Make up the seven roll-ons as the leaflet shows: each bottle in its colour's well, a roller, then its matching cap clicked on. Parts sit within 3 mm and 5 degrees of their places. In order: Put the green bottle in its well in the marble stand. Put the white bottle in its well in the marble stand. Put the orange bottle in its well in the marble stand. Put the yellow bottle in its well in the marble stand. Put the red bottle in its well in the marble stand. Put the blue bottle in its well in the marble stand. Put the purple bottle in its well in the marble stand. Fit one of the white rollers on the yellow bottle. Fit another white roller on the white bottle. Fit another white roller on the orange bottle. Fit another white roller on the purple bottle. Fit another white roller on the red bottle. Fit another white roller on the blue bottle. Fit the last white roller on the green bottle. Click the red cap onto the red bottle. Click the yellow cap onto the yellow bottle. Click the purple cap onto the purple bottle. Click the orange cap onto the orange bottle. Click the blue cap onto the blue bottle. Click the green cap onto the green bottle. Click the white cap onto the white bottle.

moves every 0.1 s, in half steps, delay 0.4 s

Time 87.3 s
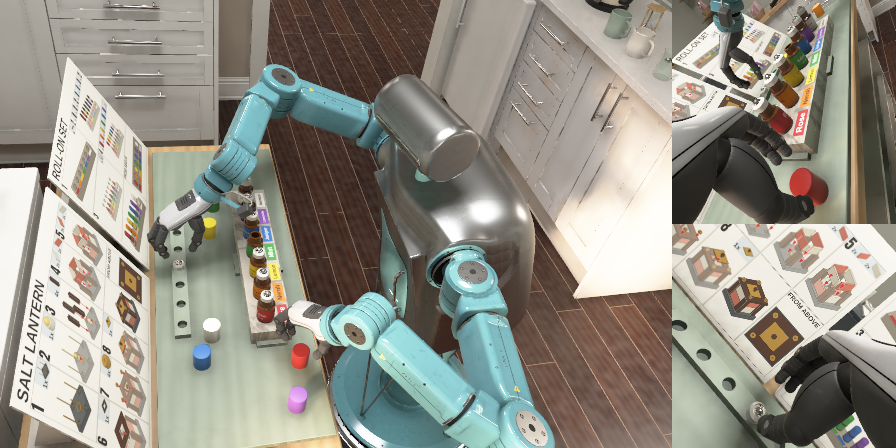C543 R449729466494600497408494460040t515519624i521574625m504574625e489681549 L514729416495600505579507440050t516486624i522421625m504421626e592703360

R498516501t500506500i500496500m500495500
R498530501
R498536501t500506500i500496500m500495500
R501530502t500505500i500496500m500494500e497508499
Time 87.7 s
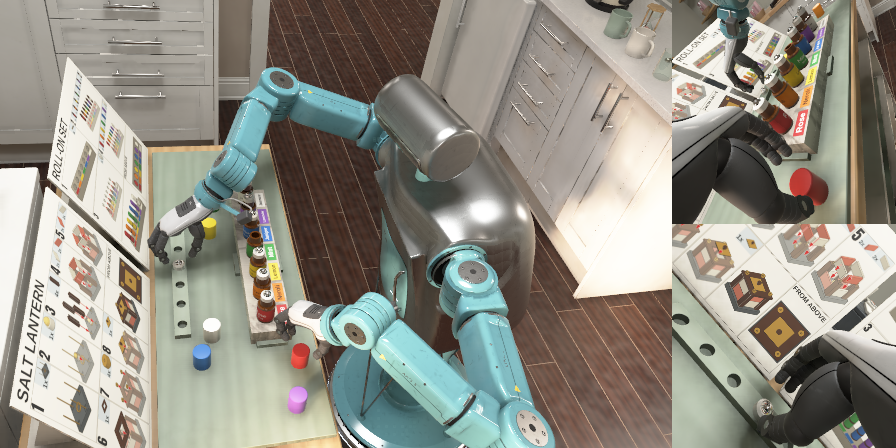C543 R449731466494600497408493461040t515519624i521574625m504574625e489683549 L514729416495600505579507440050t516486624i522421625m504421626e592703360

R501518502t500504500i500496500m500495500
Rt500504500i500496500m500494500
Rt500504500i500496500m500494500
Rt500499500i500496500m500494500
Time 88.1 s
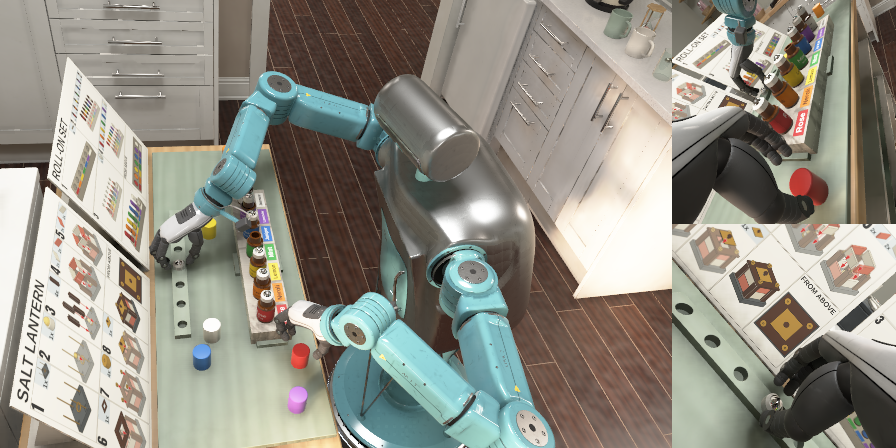C543 R449737466494600497408493461029t515525624i521570625m504569625e488686549 L514729416495600505579507440050t516486624i522421625m504421626e592703360

Ri500496500m500499500
Ri500495500
Ri500498500
Rt501507499i500497499m501496499
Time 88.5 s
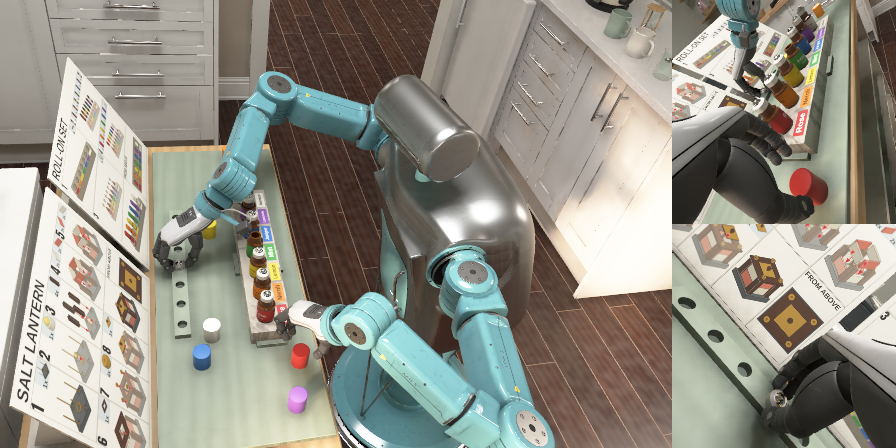C543 R449738466494600497408493461021t515528625i521565625m504563626e488686549 L514729416495600505579507440050t516486624i522421625m504421626e592703360

Rt501509498i500496498m501495498
R500498500
R502482499m500495498
R504460500t500507498i499495499m500494498 L500500500
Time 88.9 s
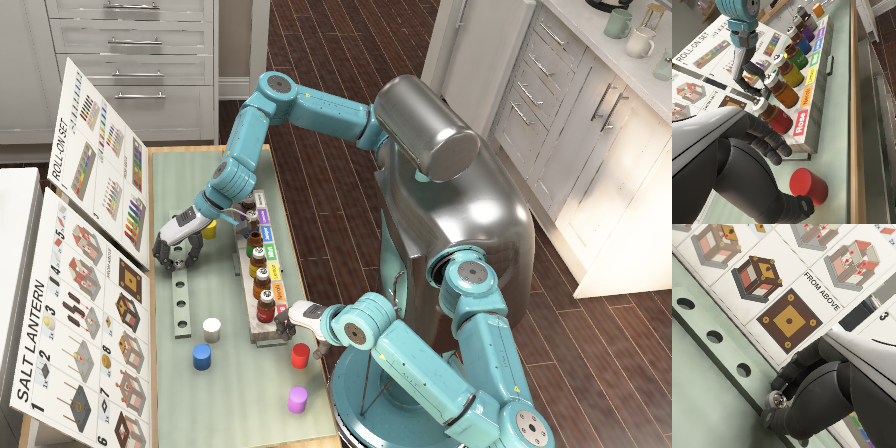C543 R449738466494600497408493461021t515527625i521563626m504562626e488686549 L514729416495600505579507440050t516486624i522421625m504421626e592703360

R510432501501496502500t500509498
R522416506500492500500t500510497
R544414510500490500500t500511497i500495498e516450521
R566426516500490500500
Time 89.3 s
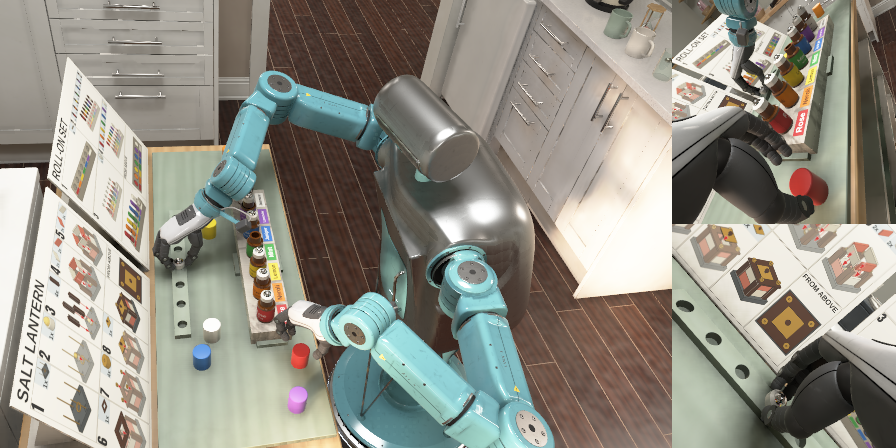C543 R449736466494600497408494461018t516529624i522562625m504562626e488686549 L514729416495600505579507440050t516486624i522421625m504421626e592703360

R587450521502488499500i500494498m500494498
R600474524502488499500t500512496i499493498
R603490525500490500500t500514496m500493497e514476533
R602498523499490498500t500515496i499492498m501493497e514478529
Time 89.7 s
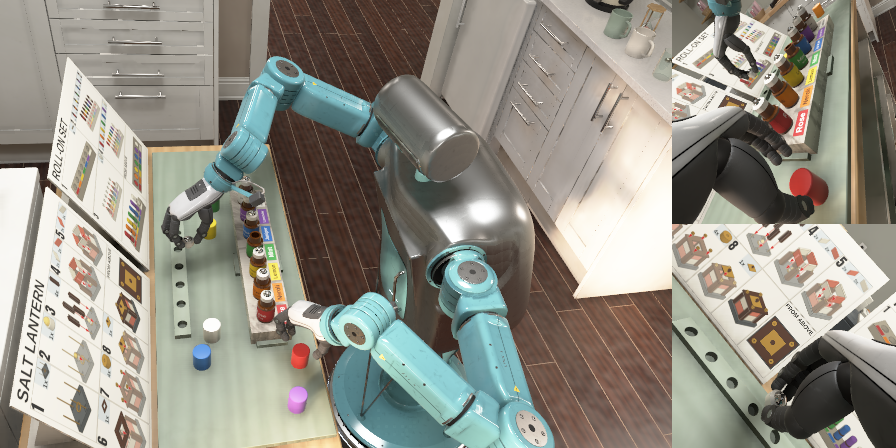C543 R456719467494600497411493456017t516530624i521561625m504561626e491678552 L514729416495600505579507440050t516486624i522421625m504421626e592703360

R584504520501492497500e509486520
R559508515501494497500e506492510
R532508508
Rt499510498i500495499m500495498
